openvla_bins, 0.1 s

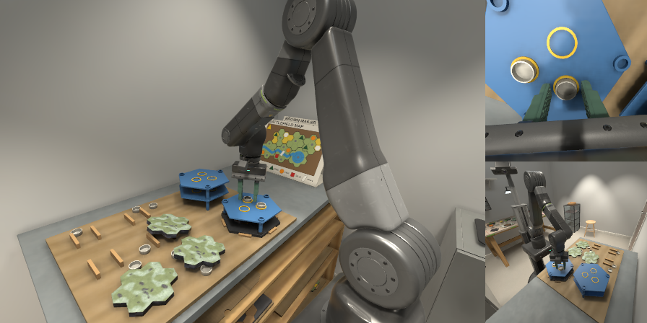R 18 123 800, -5 95 32, -98 -10 17, 40. Base. Camera 458, 5 -95 -32

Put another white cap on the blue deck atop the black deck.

127 121 126 128 128 128 94 128 128 128
